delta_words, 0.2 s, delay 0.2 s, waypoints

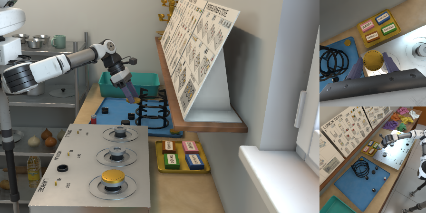R -85 447 1369, 52 85 -8, -16 1 -99, 57. Base. Camera 667, 2 33 94, 100 -5 0

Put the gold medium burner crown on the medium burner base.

R left 19 up 1 near 107 tipnear 1 cw 3 close 10 B499500500
